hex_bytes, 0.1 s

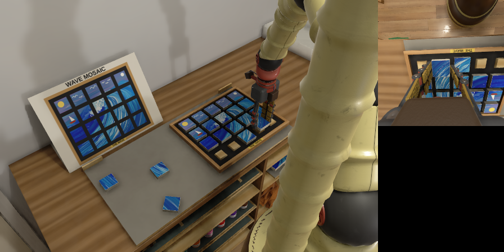R 228 861 886, 1 100 1, -78 1 -62, 50. Base. Camera 940, -3 70 71, 100 5 0

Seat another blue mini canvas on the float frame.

800800800800800800A7A800800800
